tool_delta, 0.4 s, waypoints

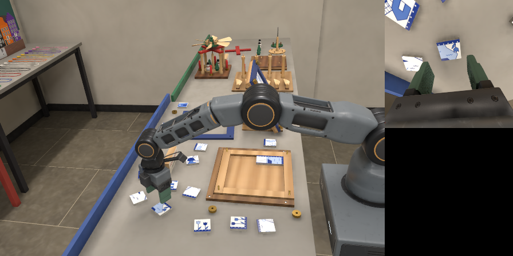R -171 700 820, 0 100 1, 68 1 -74, 62. Base. Camera 775, -4 50 87, 100 9 0

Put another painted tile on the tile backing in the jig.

R501503557500500501500 B500500500
